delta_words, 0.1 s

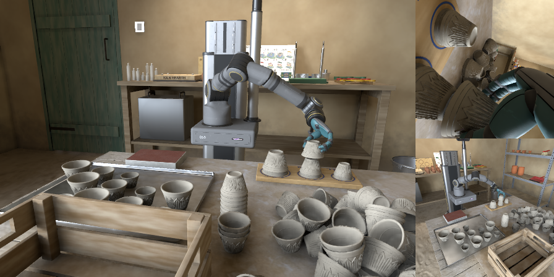R 355 265 915, -63 54 -55, 64 -4 -77, 48, tips 12 7 104, 18 69 105, 3 66 105. Base. Camera 379, 0 25 97, 100 0 0

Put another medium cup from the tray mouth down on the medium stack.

R right 1 tipaway 0 close 15t500515498i499491499m501495499 B500500500
